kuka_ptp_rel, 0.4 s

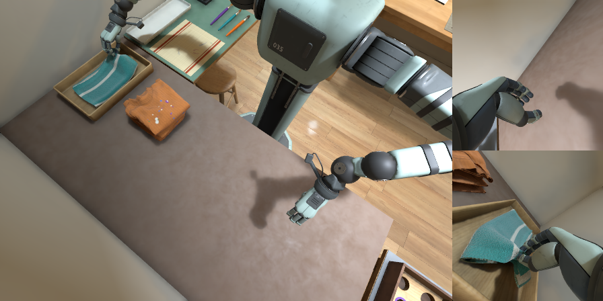R joints 77 95 47 65 -20 -31 -85, 345 -655 857, 25 3 -97, 97 5 25, 5, tips 13 32 103, 18 49 106, 4 50 105, -10 45 102. L joints 125 78 36 134 38 38 -54, 425 293 935, 9 0 -100, -100 3 -9, 27, tips 13 -20 104, 18 -59 105, 4 -60 105, -11 -60 103. Torso joints 779. Base. Camera 651 145 1616, -32 -18 -93, -63 78 7

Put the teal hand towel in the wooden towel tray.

R: PTP_REL {A1 -0.01, A2 1.81, A3 2.66, A4 1.86, A5 1.70, A6 0.08, A7 -1.99}
R: GRIP(0.0)
R: SET_thumb({thumb_x 0.3, thumb_y 1.6, thumb_z -0.7})
L: GRIP(27.9)
